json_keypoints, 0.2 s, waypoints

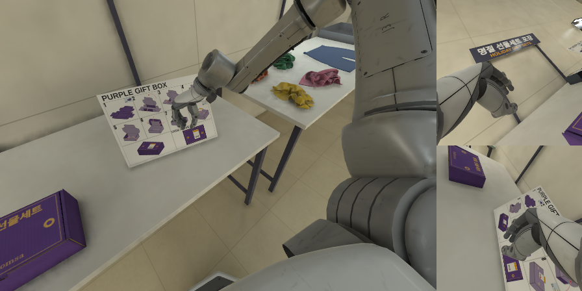R 610 -160 988, 0 0 -100, 56 83 0, 16, tips 16 34 134, 25 66 135, 6 67 135, -11 67 132. L 584 609 993, 80 -31 -51, -48 19 -86, 30, tips 15 -27 134, 25 -74 135, 7 -74 135, -12 -74 132. Base. Head -27 46. Camera 126 -34 1388, 62 -32 -72, -46 -89 0
{"right": {"points": [610.0, -160.0, 1107.8, 600.2, -174.9, 987.7, 620.6, -145.0, 987.8], "thumb": [15.9, 34.1, 134.0], "index": [24.6, 66.3, 134.9], "middle": [6.1, 66.5, 135.5], "ring": [-11.4, 67.0, 131.6]}, "left": {"points": [488.3, 646.5, 1054.4, 572.2, 613.6, 971.2, 596.2, 604.3, 1014.3], "thumb": [14.8, -27.4, 134.1], "index": [24.9, -74.0, 135.0], "middle": [6.6, -73.6, 135.0], "ring": [-11.7, -74.1, 131.7]}, "base": [0.0, 0.0, 0.000], "head": [-0.479, 0.801]}

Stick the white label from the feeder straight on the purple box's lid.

{"right": {"points": [610.0, -160.4, 1107.4, 600.0, -175.4, 987.4, 620.7, -145.1, 987.5], "thumb": [16.0, 34.0, 134.0], "index": [24.6, 66.4, 134.9], "ring": [-11.5, 67.3, 131.6]}, "left": {"points": [488.2, 645.9, 1054.8, 572.1, 613.1, 971.6, 596.2, 603.8, 1014.6], "thumb": [14.6, -27.2, 134.1], "index": [25.1, -73.4, 135.2]}, "base": [23.2, -1.2, -0.123], "head": [-0.477, 0.800]}
